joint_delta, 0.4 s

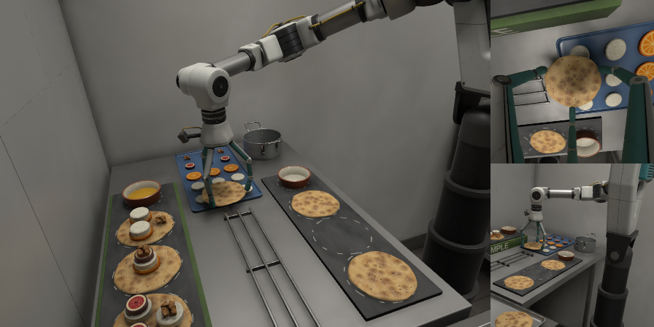R joints 57 48 -65 77 -111 85 -22, 569 -286 39, 0 0 -100, -67 -74 0, 117, tips 0 -64 199, 57 33 199, -56 33 199. Torso joints 531. Base. Camera 757 447 499, -30 -84 -45, -93 37 -7

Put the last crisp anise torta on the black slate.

R486492483648480530623485t500504500i494497501m506496500
